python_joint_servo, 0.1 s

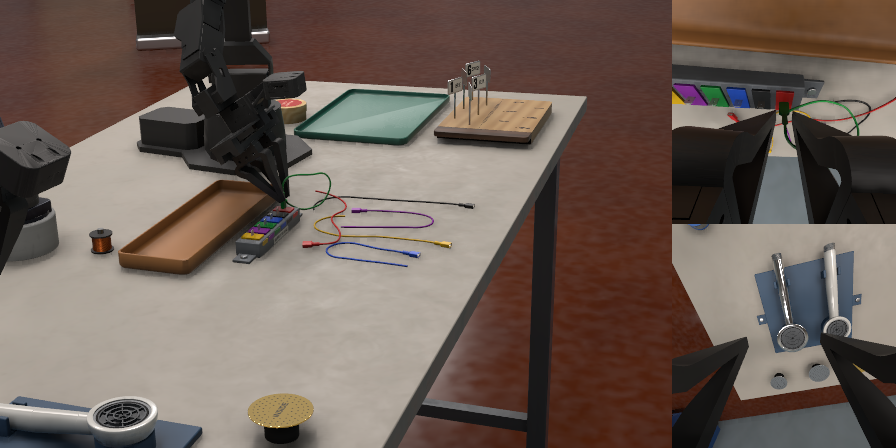R joints 0 -4 99 1 85 0, 395 -469 199, -1 1 -100, 1 100 1, 66. L joints 67 4 129 -42 50 105, 280 214 48, 51 10 -85, -17 99 2, 14. Camera 1020 -1024 542, -44 83 -35, 89 46 -3
right.servo_j([-0.003, -0.066, 1.732, 0.010, 1.491, 0.006])
right.gripper.move(0.066)
left.servo_j([1.177, 0.064, 2.244, -0.738, 0.867, 1.838])
left.gripper.move(0.014)

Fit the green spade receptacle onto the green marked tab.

left.servo_j([1.184, 0.066, 2.257, -0.780, 0.852, 1.884])
